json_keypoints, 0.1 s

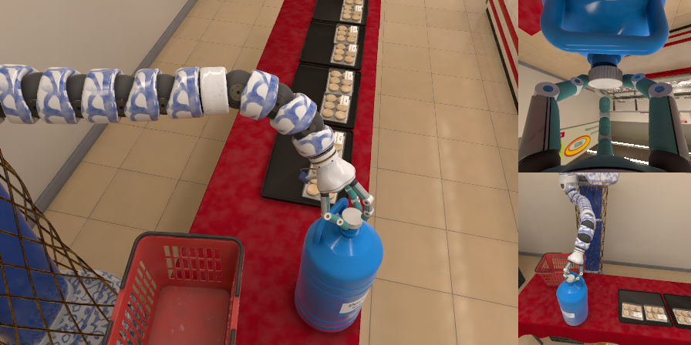R 1014 67 447, 59 -27 -76, 70 63 33, 42, tips 0 -33 147, 29 18 147, -17 10 143. Camera 910 -528 1194, -14 66 -74, 97 22 2
{"arm": {"points": [942.7, 98.8, 538.4, 992.0, 47.1, 437.1, 1035.8, 86.6, 457.5], "thumb": [0.0, -32.8, 146.6], "index": [29.4, 18.1, 146.9], "middle": [-17.4, 10.3, 143.3]}}

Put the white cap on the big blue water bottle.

{"arm": {"points": [942.2, 98.2, 537.5, 996.9, 51.3, 438.6, 1030.0, 81.1, 454.1], "thumb": [0.0, -23.2, 144.4], "index": [20.1, 6.3, 142.8], "middle": [-18.1, 10.7, 142.7]}}
